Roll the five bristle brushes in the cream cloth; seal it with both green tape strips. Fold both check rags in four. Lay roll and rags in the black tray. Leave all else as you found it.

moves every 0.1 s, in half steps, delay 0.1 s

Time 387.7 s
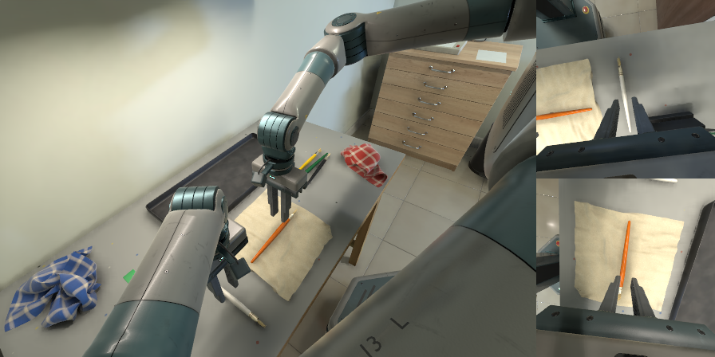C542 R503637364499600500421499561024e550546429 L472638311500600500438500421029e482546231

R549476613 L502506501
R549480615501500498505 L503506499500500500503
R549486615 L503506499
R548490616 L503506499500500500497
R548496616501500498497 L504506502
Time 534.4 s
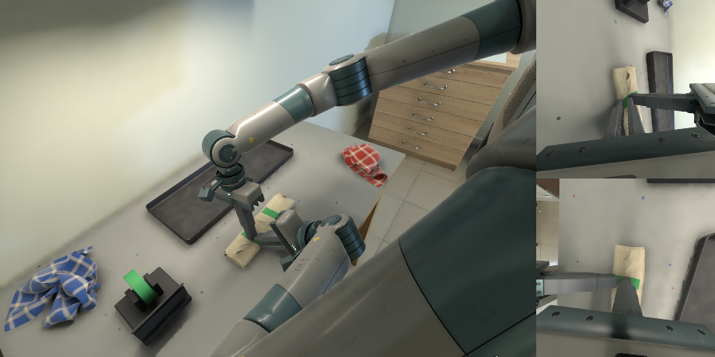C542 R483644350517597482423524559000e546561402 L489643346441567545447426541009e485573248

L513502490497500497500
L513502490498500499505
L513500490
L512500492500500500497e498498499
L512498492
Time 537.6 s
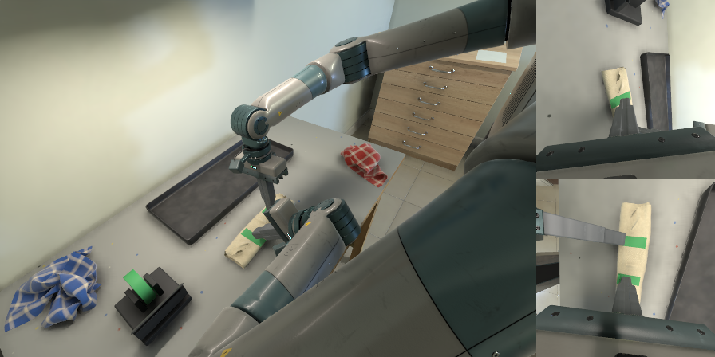C542 R497638369514598489422517560000e554559428 L487637348443569544445428543000e483569249

hold
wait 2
R504504500
R504510500
R504514500
R502516501
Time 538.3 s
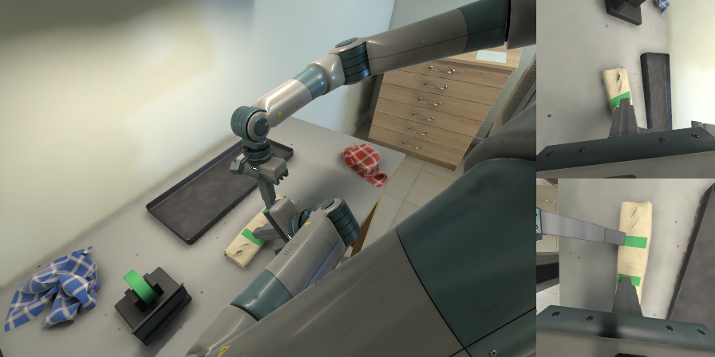C542 R497639369514598489422518560000e554559428 L487637348443569544445428543000e482569249

R503516499
R503518499
R504516500
R504514502499498502500
R502508501
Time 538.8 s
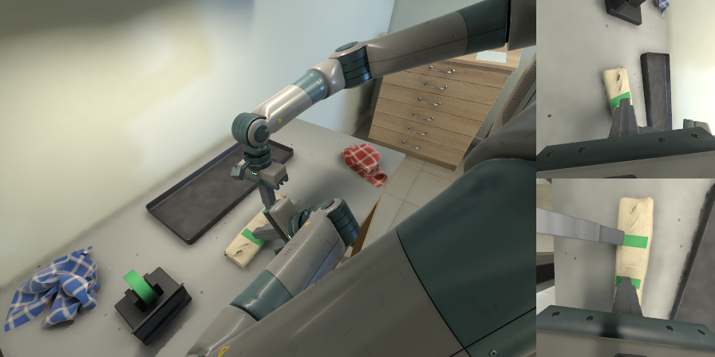C542 R497643368514598489422518560000e554561427 L487637348443569544445428543000e482569249

hold
hold
hold
hold
hold
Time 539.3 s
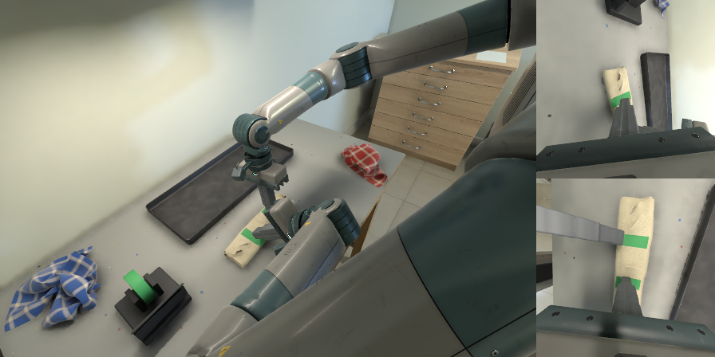C542 R497644369514598489421517559000e554562427 L487637348443569544445428543000e482569249

R502500501
R498500504
R496500505
R495500507
R495500507
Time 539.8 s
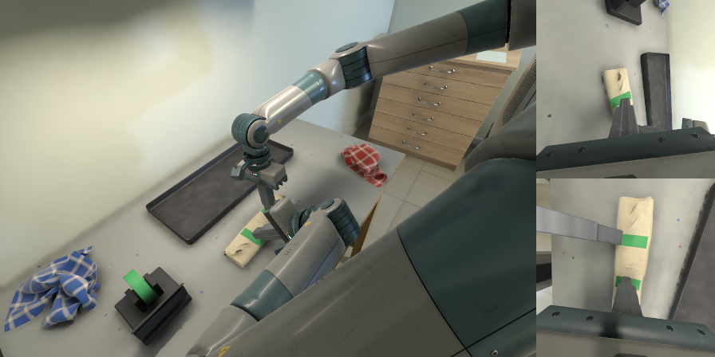C542 R496644369514598489421517559000e554561427 L487637348443569544445428543000e482569249

R494500508500502500500
R492500508
R492500508
R494500508
R493500510
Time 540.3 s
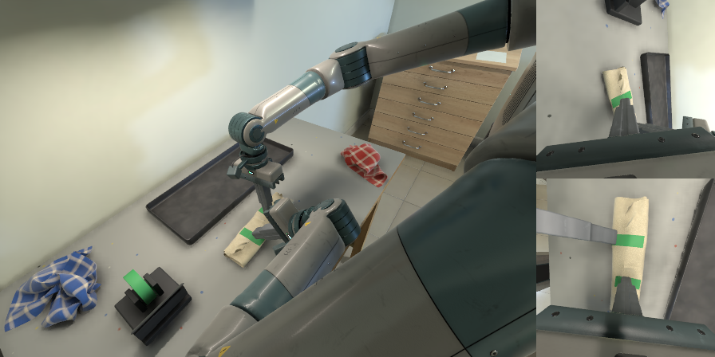C542 R494644370514598489422518560000e554561426 L487637348443569544445428543000e482569249

R494500508
R494500508
hold
hold
hold
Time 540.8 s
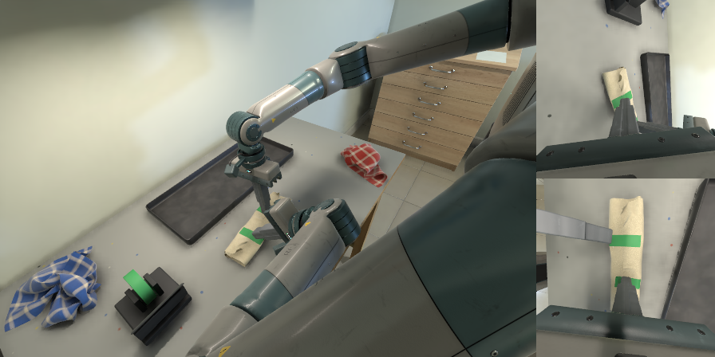C542 R493644372514598489422518560000e553561425 L487637348443569544445428543000e482569249

hold
hold
R501498503502500501500 L502504501
L501508503
R502496501503500503500 L498512504
L498514504
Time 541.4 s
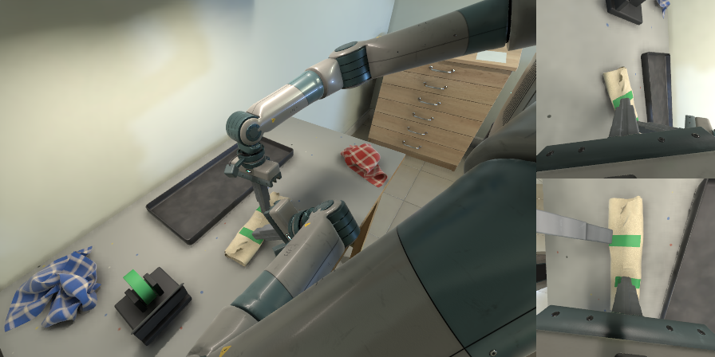C542 R493644372514599489422517560000e553561425 L487638348443569544445428543000e482569249

R504494500503500503500 L498516504
R504494500 L499516502
R504492500501500503500 L499514502
R502494501501500503500 L502512501
L502508501
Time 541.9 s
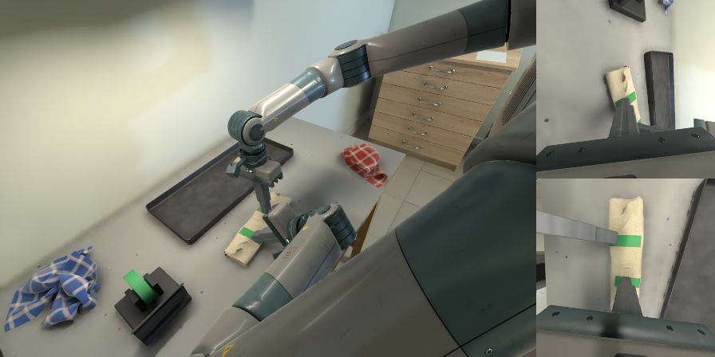C542 R493643372511599491422515560000e553560426 L486642349443569544445428543000e483571250

hold
hold
hold
hold
hold
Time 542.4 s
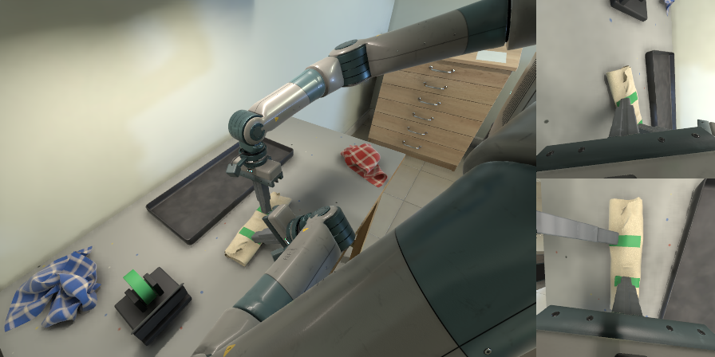C542 R493643372511599491421514560000e553560427 L486643349443569544445428543000e483571250

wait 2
R504498500
R505498498502500501500
R509498495
R511498494
R511498494501500503500
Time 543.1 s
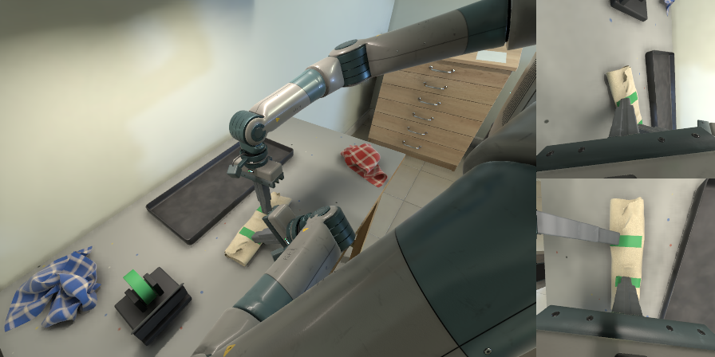C542 R493643371511599492421513560000e553560427 L486643349443569544445428543000e483571250

R511498494
R512498492503500503500
R512500492e503510497
R512500492
R512500492
